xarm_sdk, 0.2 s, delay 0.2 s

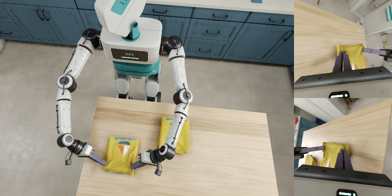R 716 -83 44, 28 65 -71, 1 -74 -67, 3. L 716 88 39, 29 -64 -71, 0 -74 67, 4. Base. Camera 771 170 1155, -40 -5 -92, -11 99 0
right.set_servo_cartesian([715.9, -82.9, 44.0, -136.6, -12.4, -10.7])
right.set_gripper_position(18)
left.set_servo_cartesian([715.7, 87.5, 39.4, 136.5, -12.5, 11.8])
left.set_gripper_position(27)
base.move(0.0, 0.0, 0.0)

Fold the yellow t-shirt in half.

right.set_servo_cartesian([717.5, -87.3, 50.3, -138.2, -12.9, -11.0])
right.set_gripper_position(224)
left.set_servo_cartesian([714.6, 91.5, 44.6, 138.4, -12.7, 11.7])
left.set_gripper_position(227)
base.move(-0.1, 0.0, 0.0)
